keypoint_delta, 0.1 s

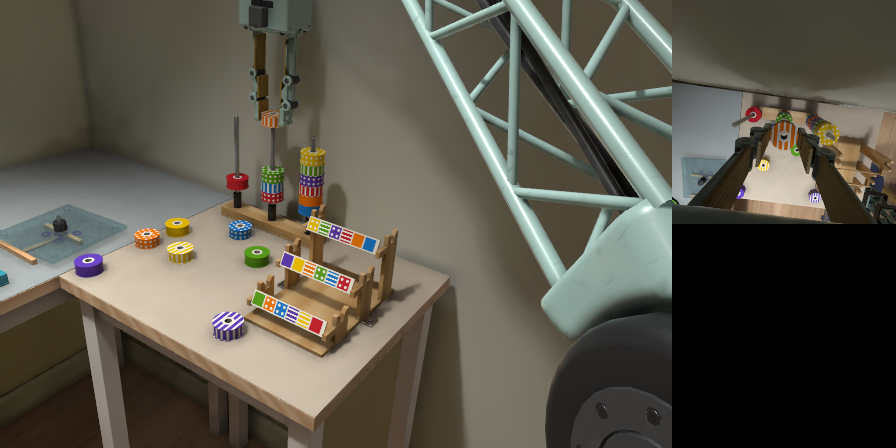R -108 323 1158, 0 100 0, 83 0 -55, 50. Base. Camera 596, 3 44 90, 100 -7 0

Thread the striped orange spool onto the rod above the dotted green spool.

R500515500504500497496500502 B500500500
